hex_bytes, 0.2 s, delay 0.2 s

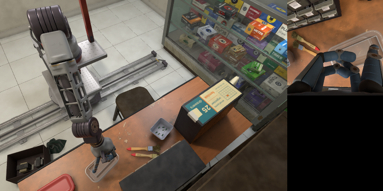R -109 880 259, 32 93 -18, -88 22 -42, 48, tips 18 28 101, 18 93 138, -18 7 146, -18 21 98. Camera 966, 4 82 58, 100 -4 0

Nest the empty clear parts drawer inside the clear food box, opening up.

7CD8278A6800800800939800800800800800800800800800800800800
